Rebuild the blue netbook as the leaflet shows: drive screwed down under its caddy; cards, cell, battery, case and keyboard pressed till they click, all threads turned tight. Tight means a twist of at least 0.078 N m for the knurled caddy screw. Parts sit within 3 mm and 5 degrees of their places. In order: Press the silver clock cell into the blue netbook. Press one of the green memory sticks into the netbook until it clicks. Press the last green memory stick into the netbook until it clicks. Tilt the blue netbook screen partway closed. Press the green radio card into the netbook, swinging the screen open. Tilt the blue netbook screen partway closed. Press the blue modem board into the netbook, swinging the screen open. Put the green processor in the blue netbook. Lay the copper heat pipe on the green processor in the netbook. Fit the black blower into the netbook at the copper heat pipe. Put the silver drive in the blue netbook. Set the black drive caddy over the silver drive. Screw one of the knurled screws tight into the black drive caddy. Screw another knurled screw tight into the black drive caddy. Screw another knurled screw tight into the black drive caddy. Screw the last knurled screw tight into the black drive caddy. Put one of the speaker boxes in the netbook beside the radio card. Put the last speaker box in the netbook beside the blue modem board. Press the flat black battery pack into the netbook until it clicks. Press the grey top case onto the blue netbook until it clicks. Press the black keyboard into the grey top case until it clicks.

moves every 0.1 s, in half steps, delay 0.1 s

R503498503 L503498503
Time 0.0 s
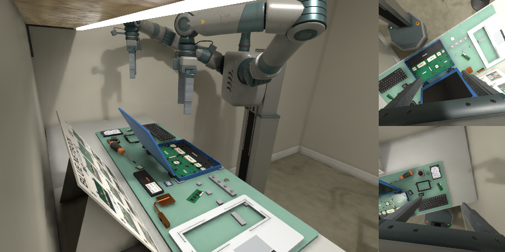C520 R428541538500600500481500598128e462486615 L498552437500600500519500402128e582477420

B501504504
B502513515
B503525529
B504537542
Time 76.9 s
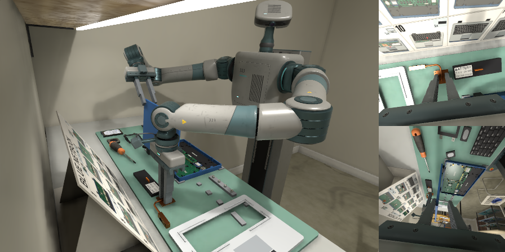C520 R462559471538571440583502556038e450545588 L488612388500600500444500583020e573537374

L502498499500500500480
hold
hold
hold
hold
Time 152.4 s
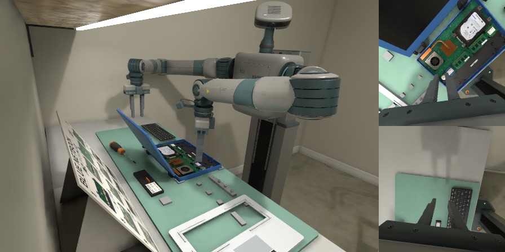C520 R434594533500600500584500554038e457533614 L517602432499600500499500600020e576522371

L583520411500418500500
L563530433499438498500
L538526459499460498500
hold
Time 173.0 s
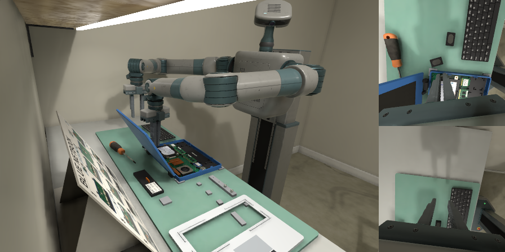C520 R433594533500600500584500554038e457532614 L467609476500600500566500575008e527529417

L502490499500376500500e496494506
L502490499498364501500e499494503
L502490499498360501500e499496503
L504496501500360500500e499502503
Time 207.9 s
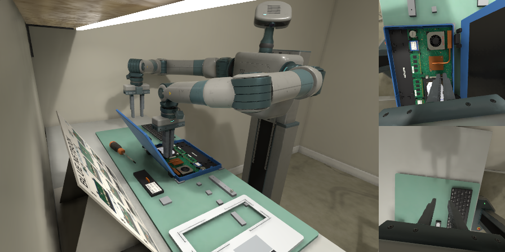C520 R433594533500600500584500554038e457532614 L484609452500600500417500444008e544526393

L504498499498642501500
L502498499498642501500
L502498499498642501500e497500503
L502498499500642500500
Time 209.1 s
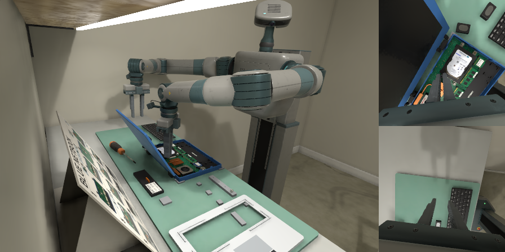C520 R433594533500600500584500554038e457532614 L484609452500600500538500593008e544524394

hold
hold
hold
hold
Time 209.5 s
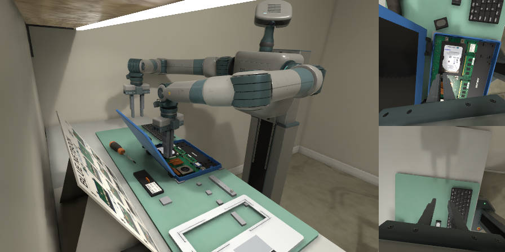C520 R433594533500600500584500554038e457532614 L484609452500600500565500576008e544525394

L502498499501454502510e498498501
L502498499501406502505
L504500499500370500500
L504498501500362500500e498500501
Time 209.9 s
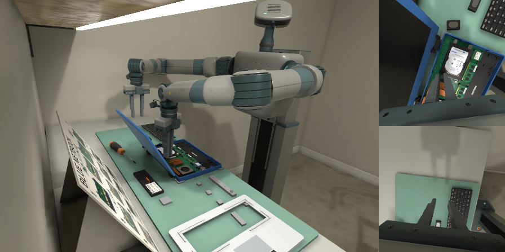C520 R433594533500600500584500554038e457532614 L484609452500600500537500593013e544524394

L504498501500360500500
L503498501500358500500
L502498499500358500500
L502498499500358500500e500504500
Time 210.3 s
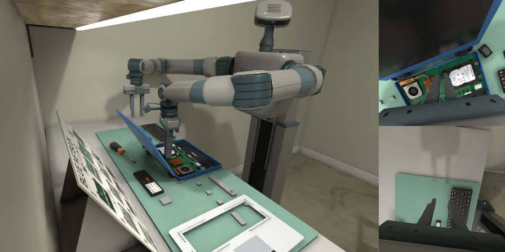C520 R433594533500600500584500554038e457532614 L484609452500600500455500589013e544525394

L502498499500360500500
L502498499500360500500
L503500501500360500500e500504500
L504500499498358501500
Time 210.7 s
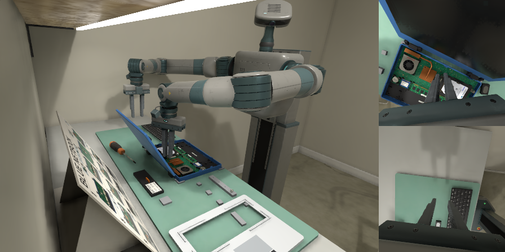C520 R433594533500600500584500554038e457532614 L484609452500600500403500526013e544525394

L504498499498358501500
L504498499500358500500
L503498501500360500500e497504503
L502498499500360500500
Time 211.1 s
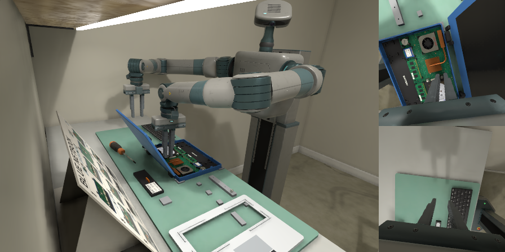C520 R433594533500600500584500554038e457532614 L484609452500600500417500444013e544526394

L502496499500360500500
L502498499501358502500e500504500
L502498499501358502500
L502498499501358502500
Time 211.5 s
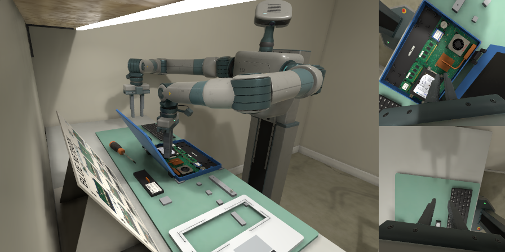C520 R433594533500600500584500554038e457532614 L484609452500600500487500401013e544527394

L504498501500360500500e497506503
L504498501500360500500
L504498501500360500500
L502498499501358502500e500508500
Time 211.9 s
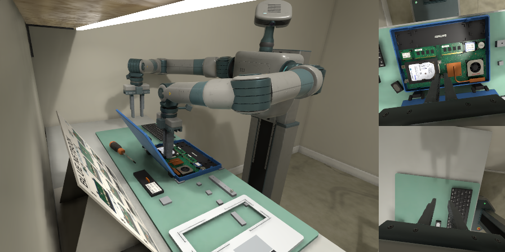C520 R433594533500600500584500554038e457532614 L484609452500600499566499424013e544527394

L502498499501358502500
L502498499501358502500
L503498501503360501500e500506500
L504500499502368499500
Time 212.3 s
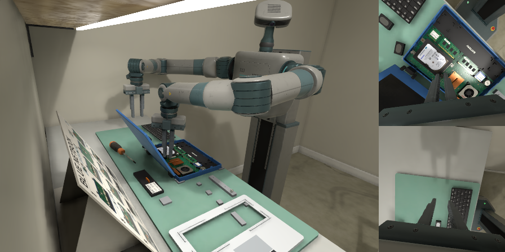C520 R433594533500600500584500554038e457532614 L484609452500600499600500500013e544528394

L504498499500406500500
L502498499500450500500
hold
hold
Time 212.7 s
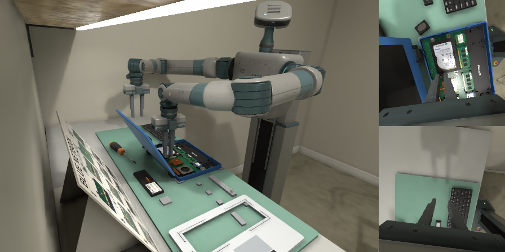C520 R433594533500600500584500554038e457532614 L484609452500600500587500549013e544529393

hold
L504498499500548500487
L504498499500594500500
L504498499500630500500e497496503
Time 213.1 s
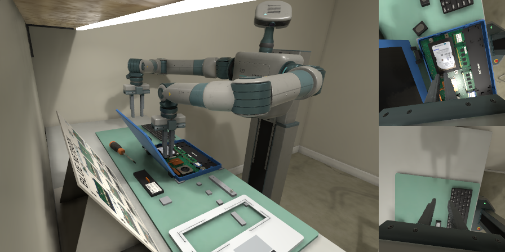C520 R433594533500600500584500554038e457532614 L484609452500600500593500537008e544529393

L502498499500638500500
L502498499500642500500
L502498499500642500500e497496503
L502498499500642500500
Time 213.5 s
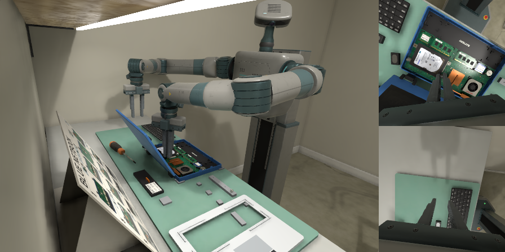C520 R433594533500600500584500554038e457532614 L484609452500600500590500457008e544528393

L502498499500640500500e497494503
L502498499500640500500
L504498499498640501500e497492503
L504498499500642500500
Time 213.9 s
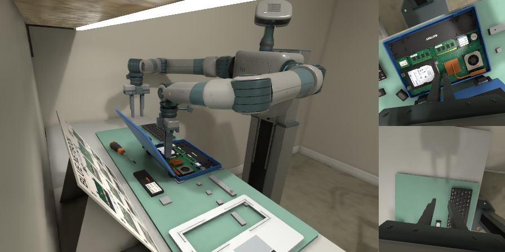C520 R433594533500600500584500554038e457531614 L484609452500600500528500404008e544527394

L504498499500642500500
L504498499500642500500
L502498499498640501500e495492504
L502498499498640501500
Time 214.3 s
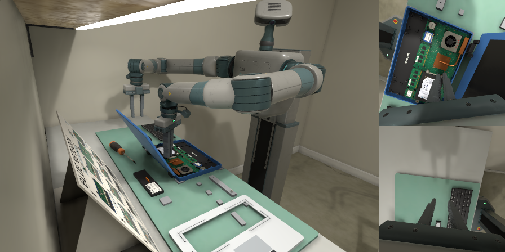C520 R433594533500600500584500554038e457531614 L484609452500600500446500416008e544527393

L502498499498640501500
L502498499500642500500
L502498499500642500500e497496503
L502498499500642500500
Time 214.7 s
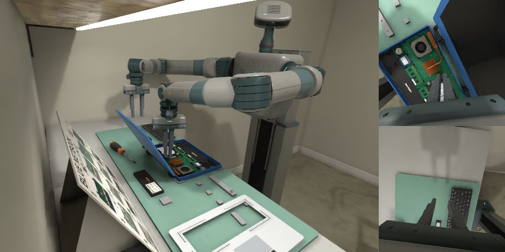C520 R433594533500600500584500554038e457532614 L484609452500600500401500485008e544526394

L502498499500640500500
L504498499500640500500e500498500
L504498499500640500500
L504498499500642500500
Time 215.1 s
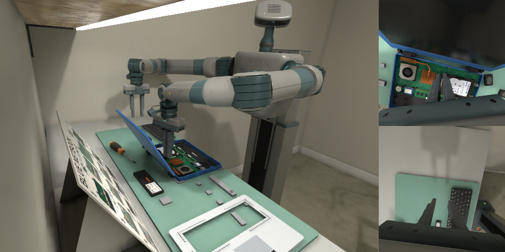C520 R433594533500600500584500554038e457532614 L484609452500600500423500564008e544525394

L502498499500642500500e498496501
L502498499500642500500
L502498499500640500500
L502498499500640500500
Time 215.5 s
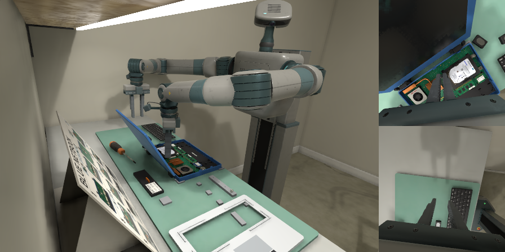C520 R434594533500600500584500554038e457532614 L484609452500600500497500600008e544524394

L502498499500634500500e498498501
L502498499500594500500
L502498499500550500500
hold
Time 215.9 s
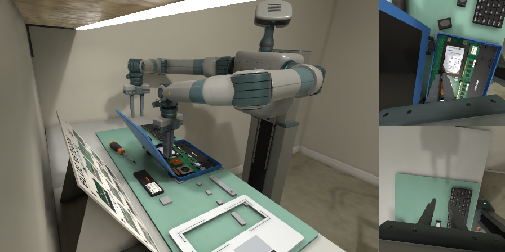C520 R433594533500600500584500554038e457532614 L484609452500600500562500578008e544524394

hold
hold
L502498499501452502510
L502498499501406502505
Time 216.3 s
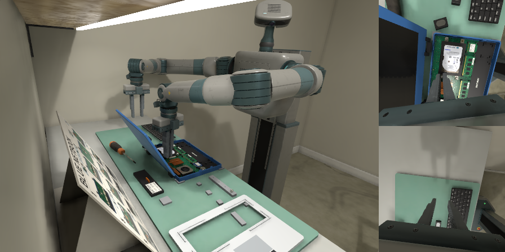C520 R433594533500600500584500554038e457532614 L484609452500600500564500577009e544524394

L504498501500370500500e498502501
L504498501500362500500
L504498501500360500500
L502498499500358500500
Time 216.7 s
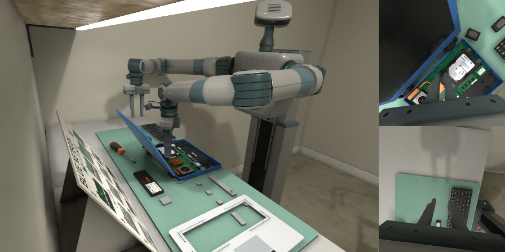C520 R433594533500600500584500554038e457532614 L484609452500600500496500600013e544524394

L502498499500358500500e500504500
L502500499500358500500
L504498501500360500500
L504498501500360500500e500504500
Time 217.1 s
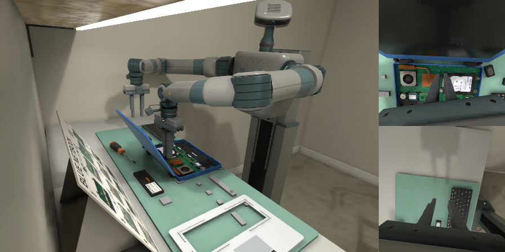C520 R433594533500600500584500554038e457532614 L484609452500600500422500563013e544525394

L504498499500360500500
L502498499498358501500
L502498499500358500500e497506503
L503498501500358500500
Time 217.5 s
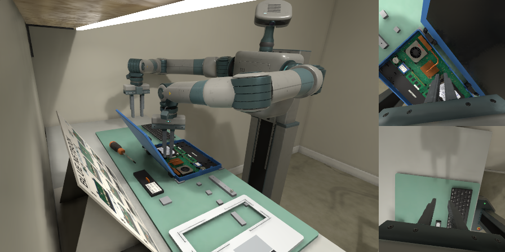C520 R433594533500600500584500554038e457532614 L484609452500600500401500483013e544526394

L502498499500360500500e497504503
L502498499500360500500
L502498499500360500500e497504503
L502498499501358502500
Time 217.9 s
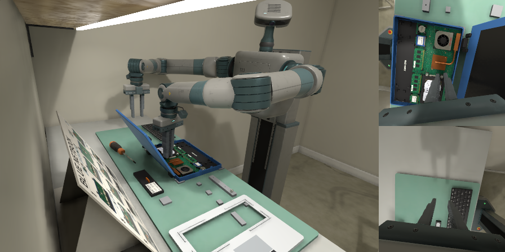C520 R433594533500600500584500554038e457532614 L484609452500600500447500415013e544526394

L504498499500358500500
L504498499500358500500e500502500
L504498499500360500500
L503498501500360500500
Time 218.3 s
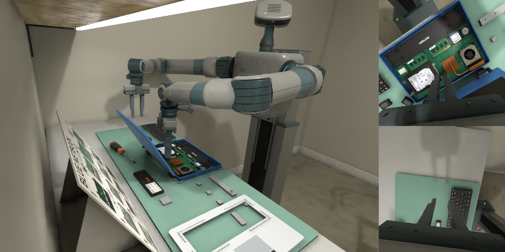C520 R433594533500600500584500554038e457532614 L484609452500600500529500404013e544527393

L503498501500360500500
L503500501501358502500e497506503
L502500499501358502500
L502502499501358502500
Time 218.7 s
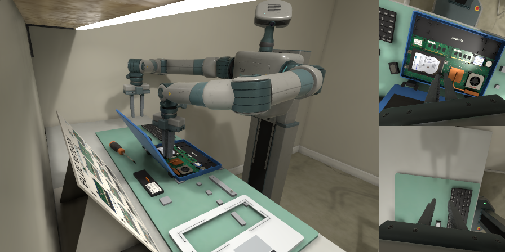C520 R433594533500600500584500554038e457532614 L484609452500600500591500458013e544528394

L502500499500360500500
L504500499500366500500e497506503
L504498501500406500500
hold
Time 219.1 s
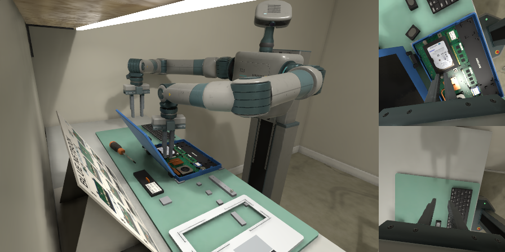C520 R433594533500600500584500554038e457532614 L484610452500600499592500538013e544529394

L503498501501484502500
L502498499
hold
hold
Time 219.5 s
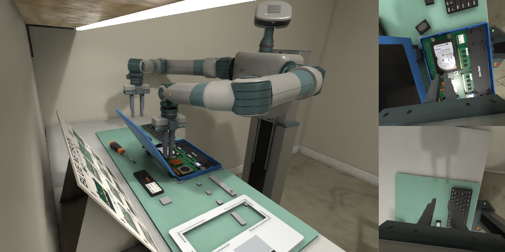C520 R433594533500600500584500554038e457532614 L484609452500600500587501550013e544529393

L502498499500548500487
L502498499500596500500
L502498499500630500500e497496503
L502498499500638500500
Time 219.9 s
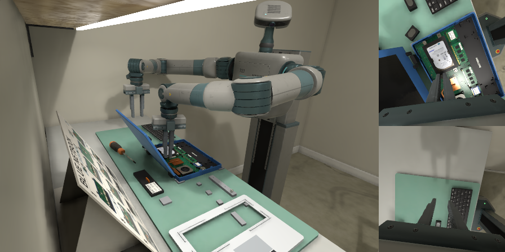C520 R433594533500600500584500554038e457532614 L484609452500600500598501519009e544529393

L502498499500640500500
L502498499500642500500
L504498499498642501500e497496503
L504498499498640501500
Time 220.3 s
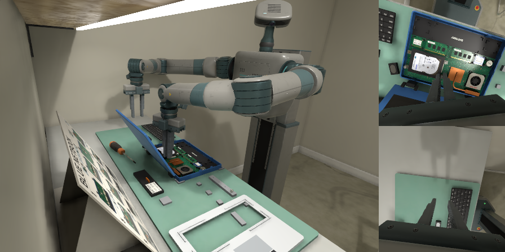C520 R433594533500600500584500554038e457532614 L484610452500600500579500439008e544528393

L504498499498640501500
L504498499497640499500e497496503
L502498499499642498500
L502498499499642498500e495490504
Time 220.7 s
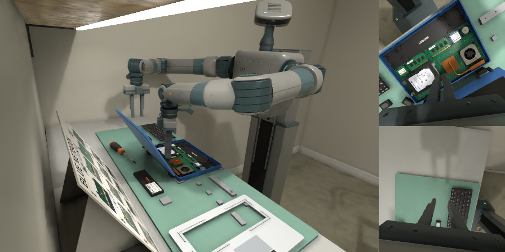C520 R433594533500600500584500554038e457531614 L484610452499600500507500400008e544528393

L502498499500642500500
L502498499498640501500
L504498499498640501500e497494503
L504498499500642500500
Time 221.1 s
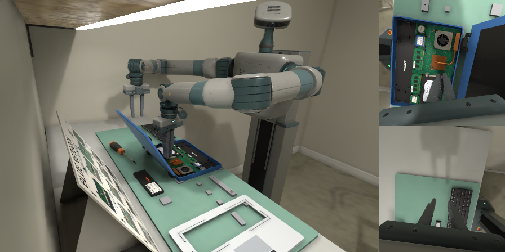C520 R433594533500600500584500554038e457533614 L484610452500600500430500429008e544526394

L502498499500642500500
L502498499500642500500e497496503
L502498499500642500500
L502498499500456500500
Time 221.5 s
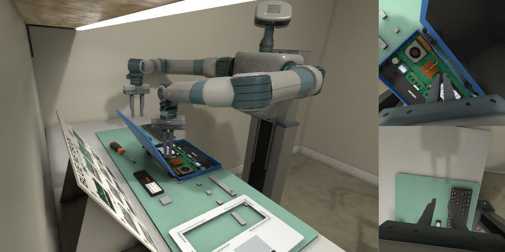C520 R433594533500600500584500554038e457532614 L484610452500600500400500505009e544526394

hold
hold
hold
hold
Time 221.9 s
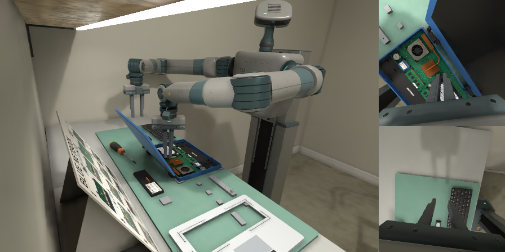C520 R433594533500600500584500554038e457532614 L484610452501600500402501481008e544526394

L503498501501542502500
L503498501501592502500
L503498501501628502500e498496501
L503498501501636502500
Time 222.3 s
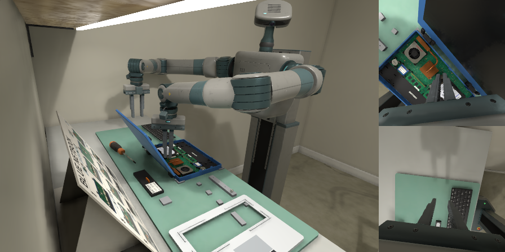C520 R433594533500600500584500554038e457532614 L484610452500600500402500518009e544526394

L504498499501638502500
L502498499500640500500
L502498499500640500500e497500503
L503498501500640500500
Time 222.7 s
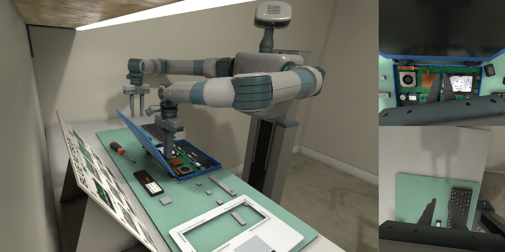C520 R433594533500600500584500554038e457532614 L484610452500600500438500579009e544526394

L502498499501638502500
L502498499501638502500e498498501
L502498499501614502500
L504498499500570500500
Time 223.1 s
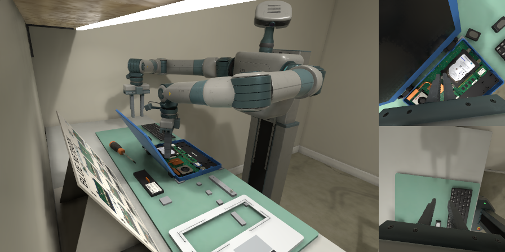C520 R433594533500600500584500554038e457532614 L483610452500600500516500599009e544526394

hold
hold
hold
L504498499498502501500
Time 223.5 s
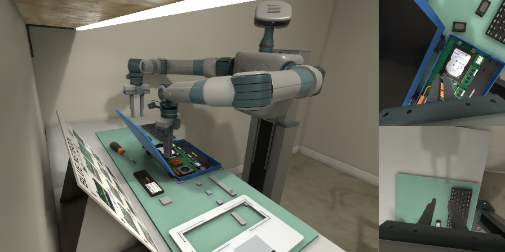C520 R433594533500600500584500554038e457532614 L484610452500600500535500593008e544525394

hold
hold
hold
L504498499500500500510
L504498499500500500503
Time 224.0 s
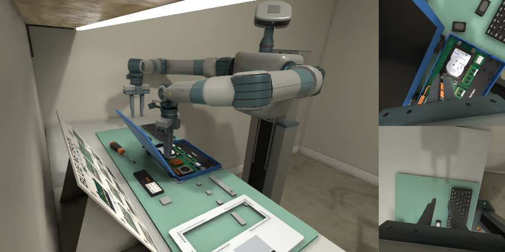C520 R433594533500600500584500554038e457532614 L484610452499600500536500593008e544525394

L504488501
L503468501
L515456488500494500500
L537454468500482500500
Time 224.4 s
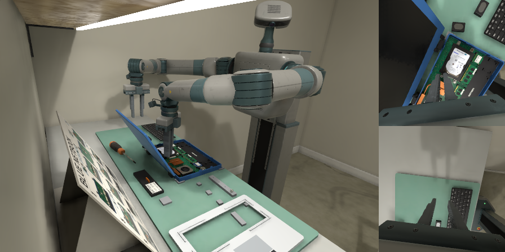C520 R433594533500600500584500554038e457532614 L484607452500600500536500593011e544524394

L568466442502470499500
L593476420502458499500e590478425
L607486407500450500509
L614492402499446498500
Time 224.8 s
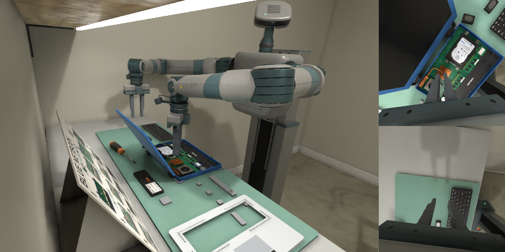C520 R433594533500600500584500554038e457532614 L495601441499600500518500598011e554520385

L616496403499446498500
L616498402501446497500
L616500402499446498500e641500437
L617500399499446498500e643498449
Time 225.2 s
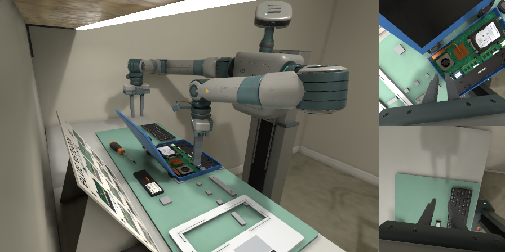C520 R433594533500600500584500554038e457532614 L515601425499600500485500599020e576519372

L616504402499448498500
L614512404499448498500
L598522418499454498500
L575532437499466498500
